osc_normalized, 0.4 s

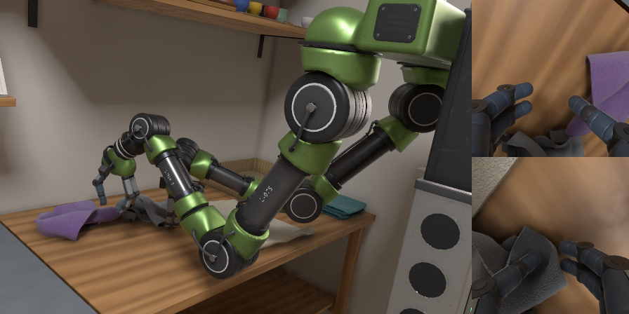R 609 92 28, 4 0 -100, -83 56 -3, 21, tips 0 -20 145, 12 19 147, -12 18 147. L 609 294 117, 11 0 -99, 91 41 10, 40, tips 0 29 145, 12 -28 146, -12 -28 146. Base. Camera -288 884 533, 63 -74 -23, -73 -67 13

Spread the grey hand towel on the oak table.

[-0.008, 0.004, 0.008, 0.000, 0.000, 0.000, 0.55, 0.000, -0.014, -0.001, 0.000, 0.015, 0.000, 0.000, 0.022, 0.000, 0.000, 0.000, 0.000, 0.000, 0.000, 0.000, 0.36, 0.000, 0.000, 0.000, 0.000, 0.000, 0.000, 0.000, 0.000, 0.000, 0.000, 0.000, 0.000]
